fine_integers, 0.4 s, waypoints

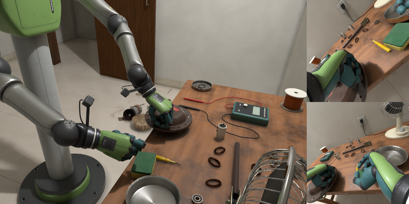R 731 -153 821, 8 86 -51, 100 -7 3, 5, tips 18 33 107, 18 61 108, 6 44 74, -10 40 66, -22 39 59. L 720 17 764, 9 1 -100, -100 -1 -9, 0, tips 18 -35 105, 19 -55 108, 6 -44 72, -10 -40 64, -21 -39 57. Camera 1103 -649 1318, -47 73 -50, 84 54 1
73140,-15253,82087,-16486,-15599,-9753,469,1764,3265,10684,1794,6104,10794,639,4365,7400,-1017,4048,6551,-2183,3906,5928,71976,1733,76423,-21789,21572,-894,0,1822,-3498,10543,1910,-5455,10764,641,-4380,7163,-1004,-4003,6355,-2143,-3914,5734

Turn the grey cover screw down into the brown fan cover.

73137,-15269,82078,-16466,-15640,-9758,481,1770,3184,10683,1797,6139,10780,634,4359,7370,-1023,4047,6565,-2157,3902,5921,72042,1528,76442,-17874,25108,-1151,0,1861,-3459,10492,1925,-5480,10728,635,-4367,7129,-1010,-4011,6283,-2148,-3911,5727
